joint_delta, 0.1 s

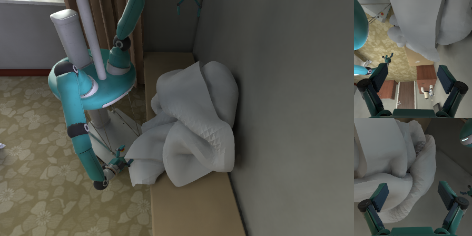R joints 34 90 38 34 98 -90, 498 -222 766, -19 95 -25, -63 8 77, 96. L joints 25 6 53 5 108 -80, 384 418 1328, 25 -30 -92, 81 58 3, 96. Torso joints 588. Camera 952 -527 1841, -29 53 -80, 79 60 11

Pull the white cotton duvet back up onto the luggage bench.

R499494508500498499500 L499504487500509503500 T491
